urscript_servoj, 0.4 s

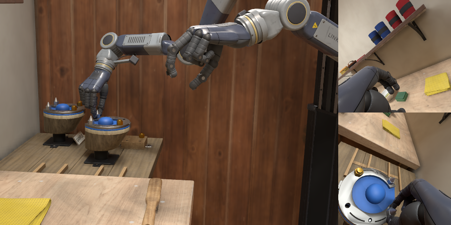R joints 47 33 7 52 33 -87 -94, 443 -478 143, 0 0 -100, 79 61 0, 4, tips 14 33 125, 16 59 125, 6 44 71, -10 40 63, -21 39 56. L joints -13 -14 10 130 5 -49 -1, 452 168 361, 50 -7 -87, -86 7 -50, 36, tips 15 -21 125, 24 -72 125, 6 -72 125, -10 -40 66, -21 -39 59. Torso joints 819. Base. Camera 847 976 501, -40 -89 -23, -91 41 2
servoj([0.8273, 0.5755, 0.1247, 0.9162, 0.5788, -1.5102, -1.6342]) # right
rq_move(245) # right
set_thumb([0.014, 0.033, 0.125]) # right
set_index([0.016, 0.059, 0.125]) # right
set_middle([0.006, 0.044, 0.071]) # right
set_ring([-0.010, 0.040, 0.063]) # right
set_little([-0.021, 0.039, 0.056]) # right
servoj([-0.2281, -0.2357, 0.1826, 2.2631, 0.0920, -0.8600, -0.0099]) # left
rq_move(160) # left
set_thumb([0.015, -0.021, 0.125]) # left
set_index([0.024, -0.072, 0.125]) # left
set_middle([0.006, -0.072, 0.125]) # left
set_ring([-0.010, -0.040, 0.066]) # left
set_little([-0.021, -0.039, 0.059]) # left
set_torso([0.819])
set_base([0.000, 0.000, 0.0000])

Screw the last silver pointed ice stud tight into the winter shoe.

servoj([0.6314, 0.2612, 0.2236, 1.3377, 0.3677, -1.0846, -0.7489]) # right
rq_move(255) # right
set_thumb([0.017, 0.055, 0.117]) # right
set_index([0.019, 0.041, 0.118]) # right
set_middle([0.006, 0.044, 0.067]) # right
set_ring([-0.010, 0.040, 0.059]) # right
set_little([-0.021, 0.039, 0.053]) # right
servoj([-0.2279, -0.2351, 0.1834, 2.2619, 0.0935, -0.8592, -0.0110]) # left
set_ring([-0.010, -0.040, 0.065]) # left
set_base([0.000, 0.000, -0.0003])
